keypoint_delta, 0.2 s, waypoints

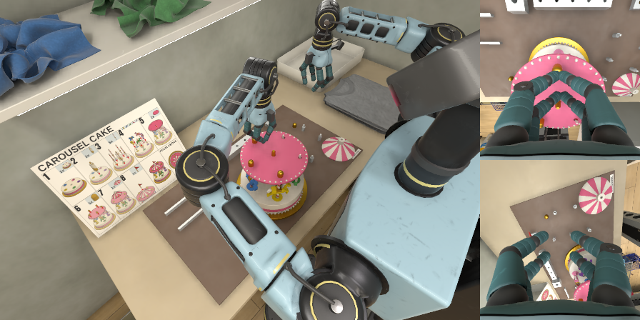R 228 546 758, 0 100 0, 48 0 -88, 31, tips 18 -24 131, 19 24 131, -19 24 131, -19 -24 131. L 29 575 541, 0 100 0, 72 0 69, 0, tips 19 5 131, 19 -7 132, -19 -4 131, -19 7 131. Base. Camera 1664, -5 79 61, 100 6 0

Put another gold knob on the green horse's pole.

R501500499496499505501500497t500500500i500500500m500500500r500500500 L500500500503501503497501497t500491495i500517492m500514493r500486494 B500500500
